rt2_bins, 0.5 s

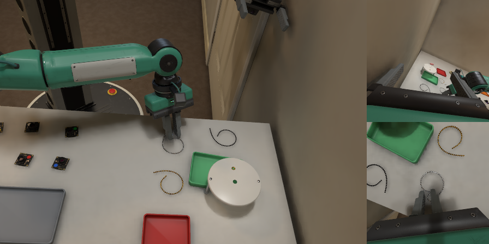R 608 15 815, 35 -5 -94, -15 -99 0, 14. L 578 312 1038, 79 -60 -7, -57 -78 25, 110. Camera 969 -333 1467, -44 46 -77, 63 77 10

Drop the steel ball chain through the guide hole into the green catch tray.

0 129 128 128 129 129 129 236 128 128 128 128 128 128 0
